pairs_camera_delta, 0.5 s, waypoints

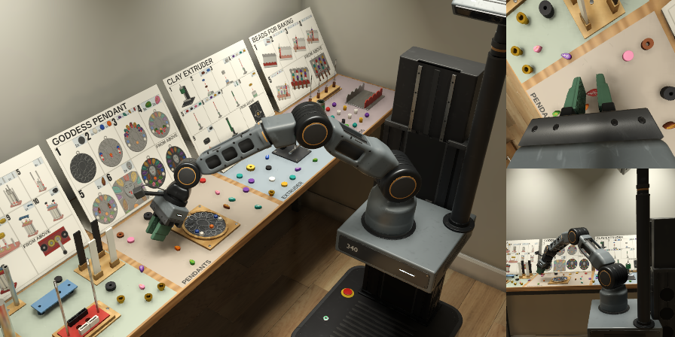R -258 172 1602, -48 85 21, -54 -47 70, 21. Base. Camera 1879, 0 -83 -56

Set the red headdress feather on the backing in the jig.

position x=+70 y=-63 z=+84 rotation rx=-0.1 ry=-15.1 rz=-10.4 grip=-2 | base forward=+0 left=+0 turn_left=+0.0
